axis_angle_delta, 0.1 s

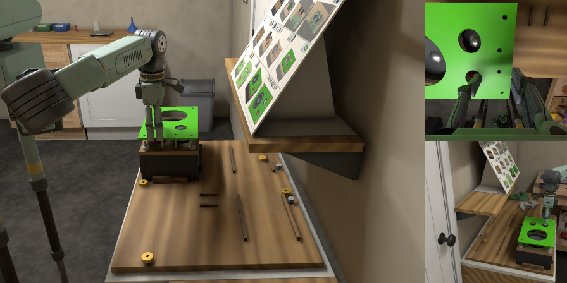R 539 23 176, 0 0 -100, 1 -100 0, 59. Base. Camera 680 -913 590, 2 90 -44, 100 -2 0

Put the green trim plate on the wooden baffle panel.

position: 0.0 0.1 -0.4; rotation: 0.92 -0.38 0.04 0.3; gripper: 5.0
base: 0.0 0.0 0.0
